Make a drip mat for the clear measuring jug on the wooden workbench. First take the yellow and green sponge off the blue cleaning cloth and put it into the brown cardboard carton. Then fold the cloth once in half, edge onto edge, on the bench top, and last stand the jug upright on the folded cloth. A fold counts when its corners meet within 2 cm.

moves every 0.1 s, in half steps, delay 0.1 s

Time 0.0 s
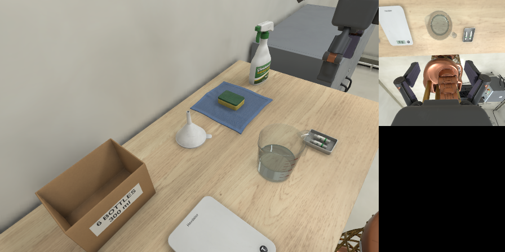C544 R564561347500600500567500574096e609493310

hold
R497504508
R494514521
R489530541
R484544556
R481556570
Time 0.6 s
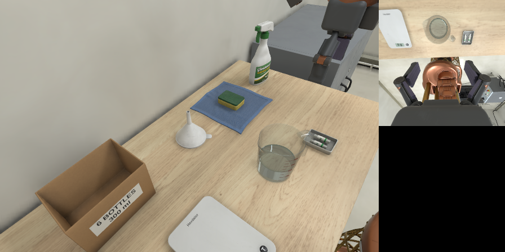C544 R561566354500600500567500574096e605495317

R477564581500500500497
R476566587
R476568587502500500497
R476568585
R476568587
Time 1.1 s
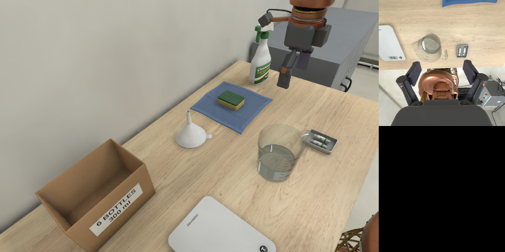C544 R555583376501600499568500574091e595504336

R476570585
R476570585
R476568587
R474568587502500502497
R476568585
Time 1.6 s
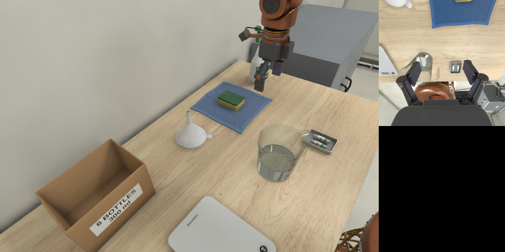C544 R548600399500600499568501574091e584518357

R476570585502500500496
R476568587
R476570585
R477566581
R478560577
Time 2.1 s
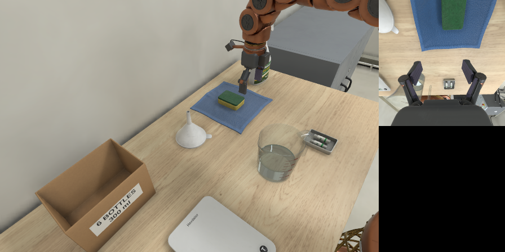C544 R542618421501600499568500574088e574536376

R483550562
R488538545
R491520525
R498510510
hold
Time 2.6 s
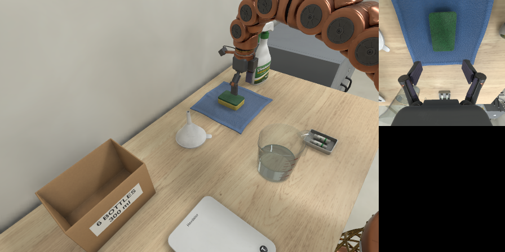C544 R539626431500600499568500574088e570548384

hold
R500500500
R498502502500500500497
R493512507
R487524514498498498495
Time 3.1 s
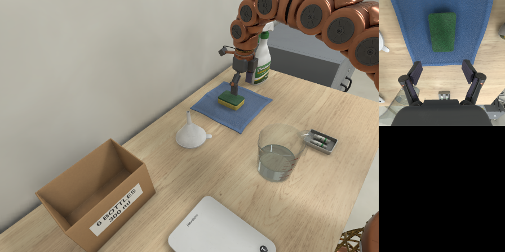C544 R538627431500600500568500574084e570549384

R482540523497498495500
R478552529
R484562519498500498500
R492556511
R495548505
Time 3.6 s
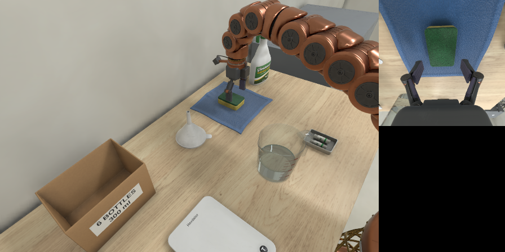C544 R534640437503600497567500574082e564564390

R500532502500500500497
R500518500
hold
R500500500500500500469
hold
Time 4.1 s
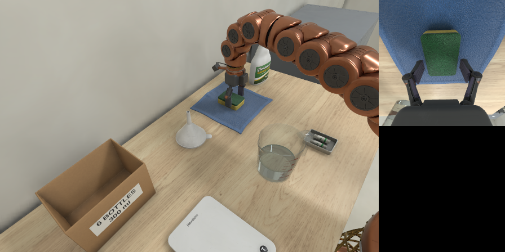C544 R534644437503600497567500574076e563567391

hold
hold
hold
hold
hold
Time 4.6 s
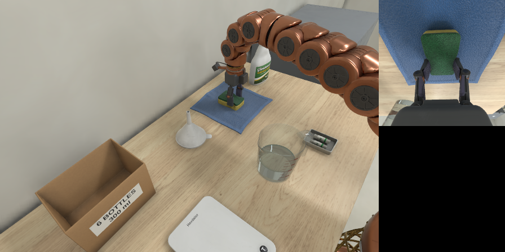C544 R534644437503600497567500574050e563566391

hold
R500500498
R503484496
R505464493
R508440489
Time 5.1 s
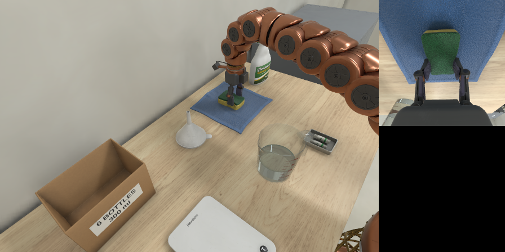C544 R534641436503600497567500574049e564564390

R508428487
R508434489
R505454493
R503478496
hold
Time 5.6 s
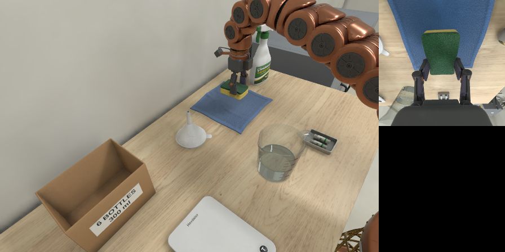C544 R536627434503600498567500574054e566554387

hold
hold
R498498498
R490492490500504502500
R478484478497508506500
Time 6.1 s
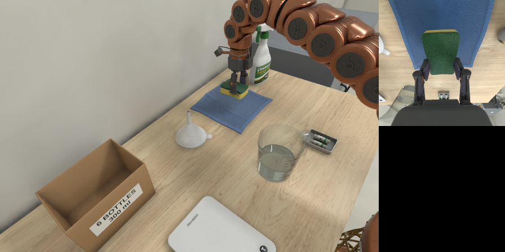C544 R535626433503600497568500574049e566554387

R461474460497512508500
R447466448494518509500
R435458435492522511500
R427458430492522513500
R424458425490524512500
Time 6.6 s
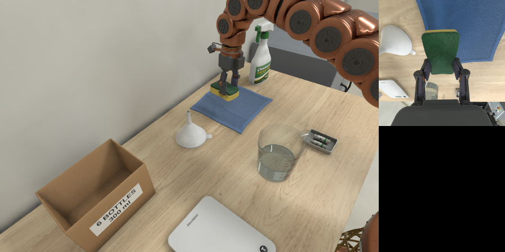C544 R521618419493599492578510561049e562547379

R424460427490524512500
R424460427487524514500
R424462425487524514500
R424464425488524512500
R422466425488524512500
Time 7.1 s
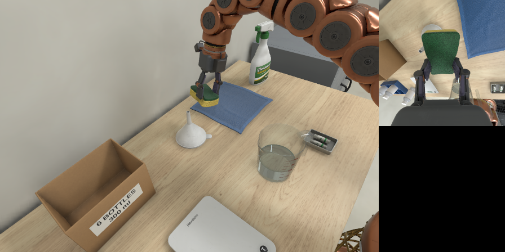C544 R501607399480597485588524541049e557541369

R422468425486524512500
R422470425483524513500
R422472425483524513500
R422474425484524511500
R420474424484522511500
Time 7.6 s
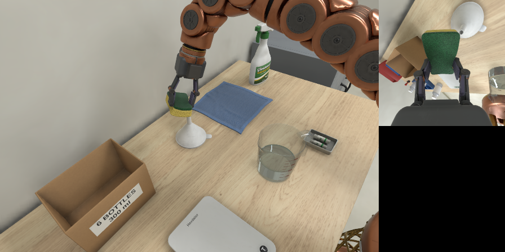C544 R481600379466592478591537517049e550540359

R421476422484522511500
R423478423482522511500
R421480422480522509500
R420482424480522509500
R419484422480522509500
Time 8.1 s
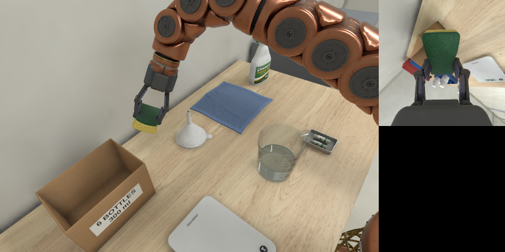C544 R460594358455584471589545491049e541542350

R421486422478522510500
R421488422478522508500
R426490427480520509500
R433494435480516507500
R450496452485512505500
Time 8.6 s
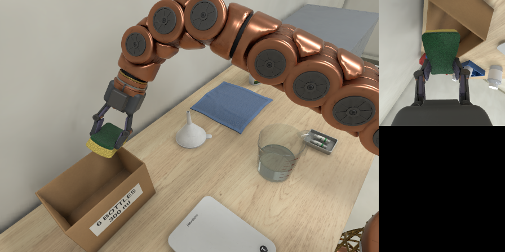C544 R440591338445576465583545467049e530550340

R465496469489510504500
R482498485
R495502495498502502500
hold
hold
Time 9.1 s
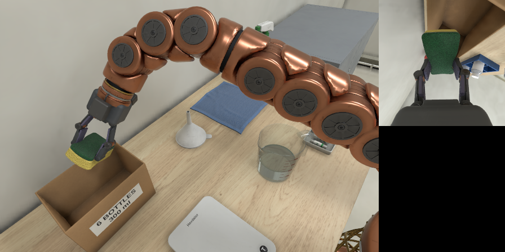C544 R436590333442573464580545461049e528552338

R500502502
hold
hold
R502500502
hold
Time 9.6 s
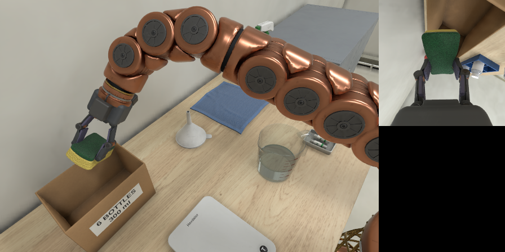C544 R436591334442573464580545461049e528552338

R500498502
hold
hold
hold
R496516497
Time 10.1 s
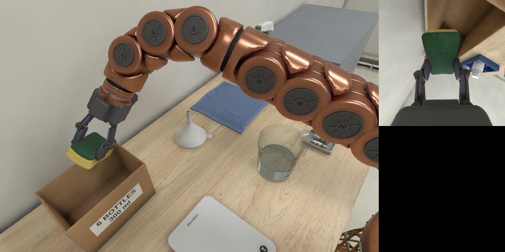C544 R436591334442573464580545461049e528552338

R493534495
R485556491
R480566488
R478576486
R477576484
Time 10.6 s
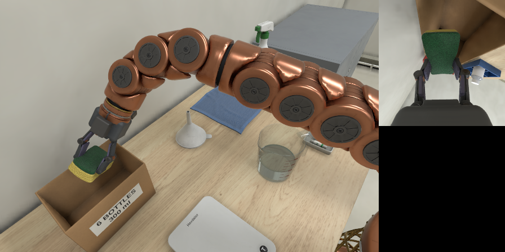C544 R432605331442573464581545462049e525558336

R475572483
R475572483
R474568485
R476568485
R480560486
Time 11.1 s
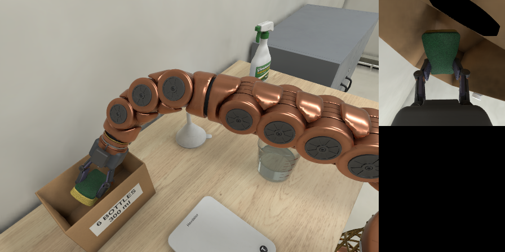C544 R425625327442573464581545462049e519572334

R484548489
R487540492
R489536494
R494520497
hold
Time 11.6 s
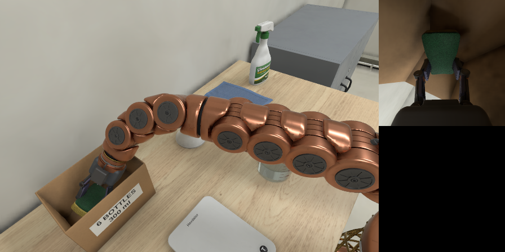C544 R421635325442573464581545461049e515581333

hold
hold
hold
R500498502500500500510
hold
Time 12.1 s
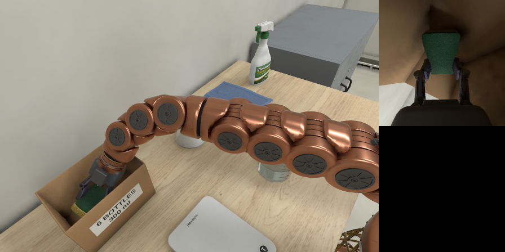C544 R422634325442573464580545461049e516580333

hold
hold
hold
hold
R500498500500500500512
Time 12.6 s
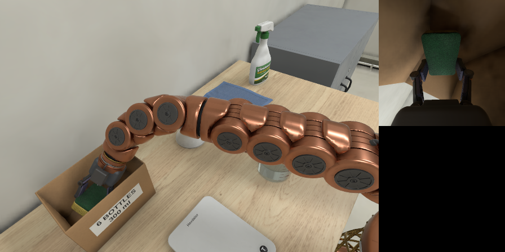C544 R421634325442573464580545461060e516581333

hold
hold
hold
hold
hold
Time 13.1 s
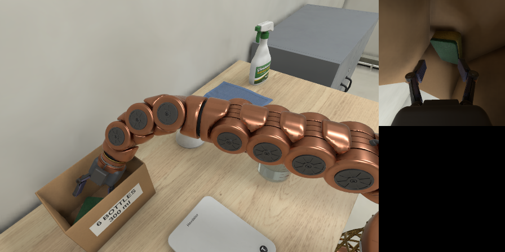C544 R421634325442573464580545461072e515581333

hold
hold
R500498500
hold
hold
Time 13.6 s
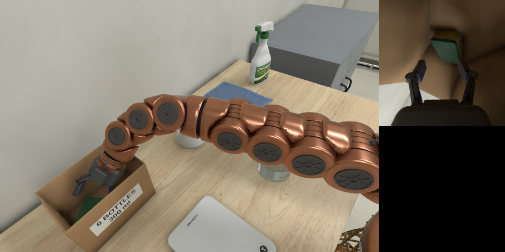C544 R421634325442573464580545461072e515581333

hold
R506486503
R511468506
R520444512
R526430515
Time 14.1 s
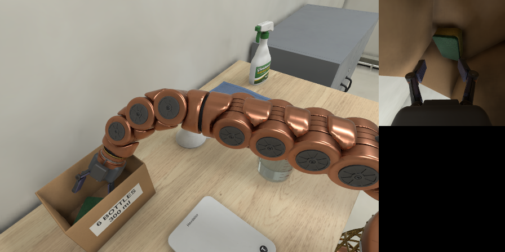C544 R423628326442573464580545461072e518574333

R531416518
R531408518
R533410518
R531408518500498500500
R529404518
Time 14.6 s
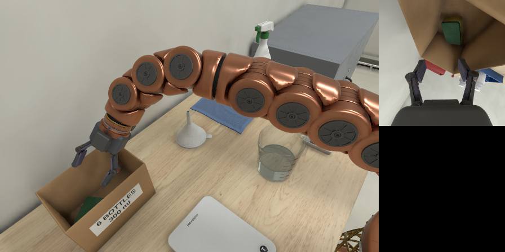C544 R432604331441572464580546461072e526557336

R531408518502498502497
R544426528504498501500
R562448540509496498495
R577492549512494490500
R584526552513494486496
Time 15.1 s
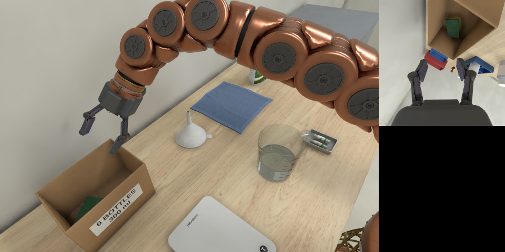C544 R445589340443575467581547466065e537541340

R587542557513494484500
R587546559515492484495
R587544557515492482500
R587546559513492482495
R587546557513492482500
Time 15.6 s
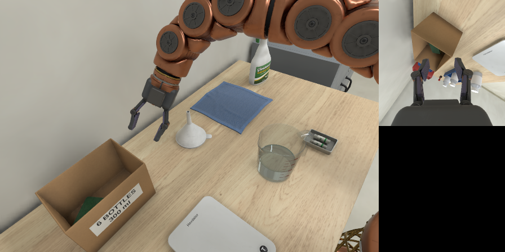C544 R468600354455585474589540477054e549534346

R589544557513492482495
R590546555513492482500
R587546557513492482495
R587544557513492482500
R587544557514490480496
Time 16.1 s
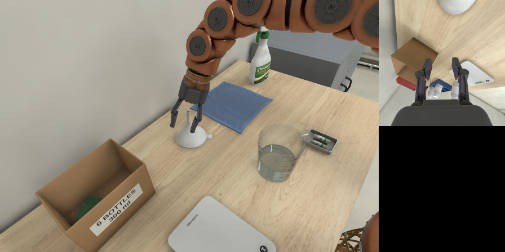C544 R490611369468593482595529487046e558532352

R589542559513490482500
R587544557511492482495
R589544557511492482500
R587544557513492482495
R587544559513492482500
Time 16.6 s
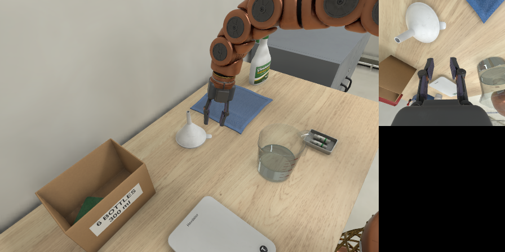C544 R513622385483598491599516497034e565533358

R585544556512492480496
R582542552510492481500
R573536544509492483500
R555526534506494487500
R536518525506496491500
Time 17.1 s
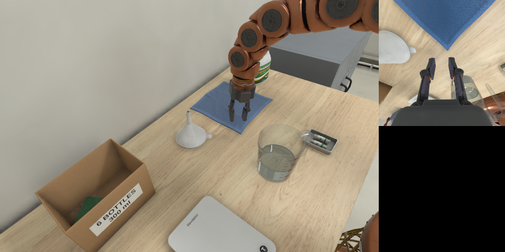C544 R532632397498600499600502504030e569536363

R518510513
hold
R500500500
hold
hold
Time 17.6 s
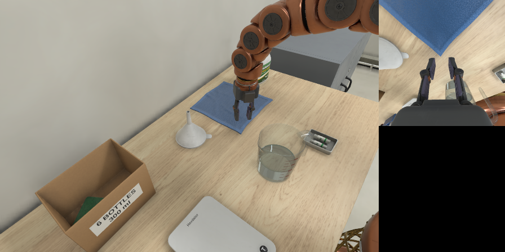C544 R535633399500600500600500505030e570536364

R498514500
R498530502
R496546501
R496554501
R496550501498500500500
